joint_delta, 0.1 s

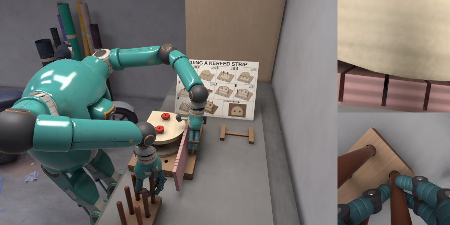R joints 127 80 -118 113 106 -65 -2, 451 -284 102, 0 0 -100, 64 77 0, 4, tips 0 -11 145, 12 10 146, -12 12 146. L joints 112 35 -94 73 108 -78 -26, 537 36 69, -9 0 -100, -11 99 1, 110, tips 0 64 145, 12 -64 146, -12 -63 146. Torso joints 442. Base. Camera 675 -774 739, -24 81 -53, 97 25 -6

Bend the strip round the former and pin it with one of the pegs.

R500500500500500500500496t500509496i500494497m500490496 L500506500515499502508501t500501500i500501500m500500501 B500500500
